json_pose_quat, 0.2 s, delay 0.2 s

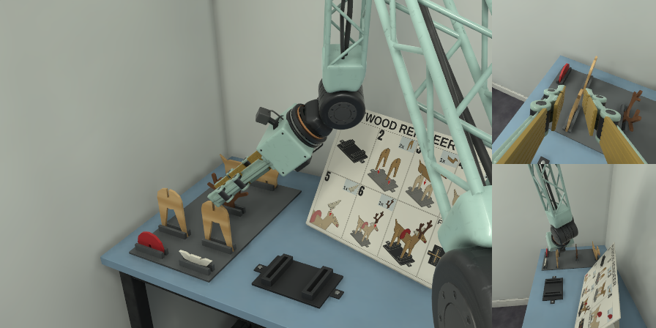R 724 -460 162, 72 22 -66, 31 -95 2, 34. Camera -17 448 845, 53 -71 -47, -82 -56 -8
{"arm": {"position": [0.724, -0.460, 0.162], "rotation": [0.055, -0.898, -0.148, -0.411], "gripper": 0.034}}

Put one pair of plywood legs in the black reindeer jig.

{"arm": {"position": [0.724, -0.461, 0.158], "rotation": [0.064, -0.901, -0.140, -0.405]}}
